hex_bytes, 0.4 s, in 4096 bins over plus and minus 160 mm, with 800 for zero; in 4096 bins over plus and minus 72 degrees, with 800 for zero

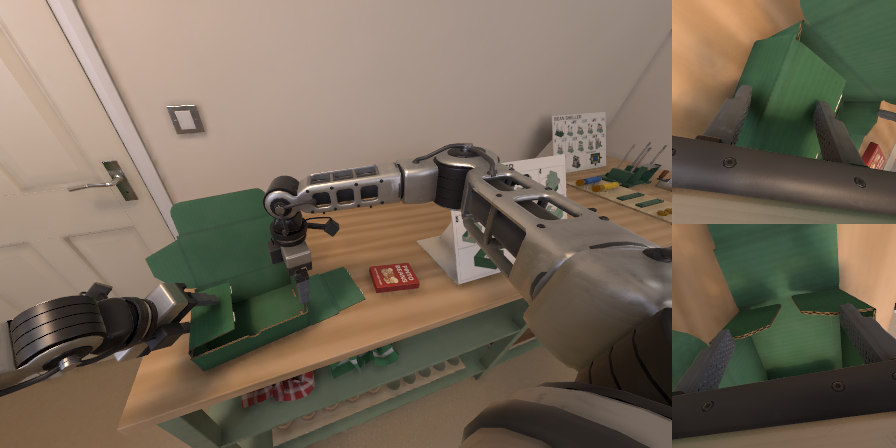R -90 396 343, 0 100 0, 42 0 -91, 102. L -273 403 260, 15 78 61, 67 -53 52, 60. Base. Head -29 35. Camera 482, 0 58 81, 100 0 0

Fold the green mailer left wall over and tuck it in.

7FE80080F7FD8027FD286800800800800800800746800800800800800
